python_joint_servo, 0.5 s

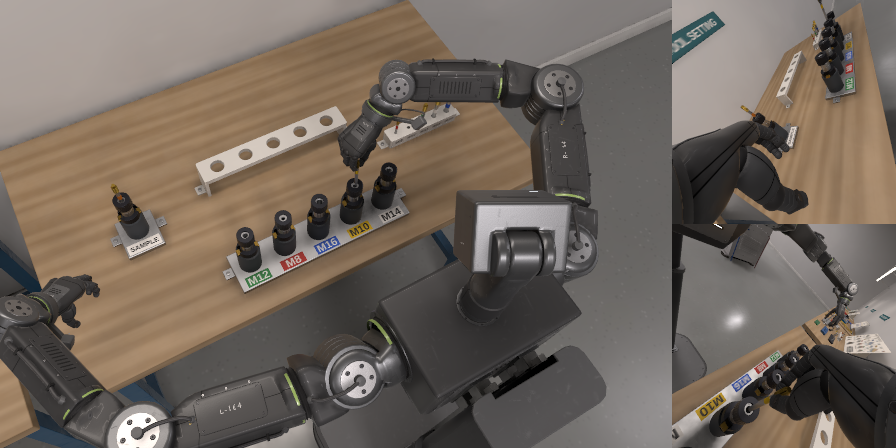R joints 101 37 -98 99 127 -62 -52, 462 -42 244, 0 0 -100, -25 97 0, 0, tips 13 30 104, 13 48 106, 6 37 57, -9 35 50, -19 34 46. L joints 122 86 -126 67 129 -73 -71, 444 564 202, 0 0 -100, -70 71 0, 51, tips 13 -8 105, 20 -71 105, 5 -71 106, -8 -34 56, -18 -33 50. Torso joints 773. Base. Camera -79 367 1284, 38 -26 -89, -48 -87 5
right.servo_j([1.771, 0.651, -1.717, 1.723, 2.217, -1.079, -0.908])
right.gripper.move(0.000)
right.move_thumb(0.013, 0.030, 0.104)
right.move_index(0.013, 0.048, 0.106)
right.move_middle(0.006, 0.037, 0.057)
right.move_ring(-0.009, 0.035, 0.050)
right.move_little(-0.019, 0.034, 0.046)
left.servo_j([2.122, 1.499, -2.191, 1.166, 2.243, -1.271, -1.246])
left.gripper.move(0.051)
left.move_thumb(0.013, -0.008, 0.105)
left.move_index(0.020, -0.071, 0.105)
left.move_middle(0.005, -0.071, 0.106)
left.move_ring(-0.008, -0.034, 0.056)
left.move_little(-0.018, -0.033, 0.050)
torso.move(0.773)
base.move(0.000, 0.000, 0.000)

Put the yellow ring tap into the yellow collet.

right.servo_j([1.750, 0.653, -1.723, 1.731, 2.198, -1.061, -0.911])
right.move_thumb(0.014, 0.036, 0.103)
right.move_index(0.014, 0.042, 0.104)
right.move_little(-0.018, 0.034, 0.046)
left.move_thumb(0.013, -0.007, 0.105)
left.move_middle(0.005, -0.072, 0.106)
left.move_little(-0.018, -0.033, 0.049)
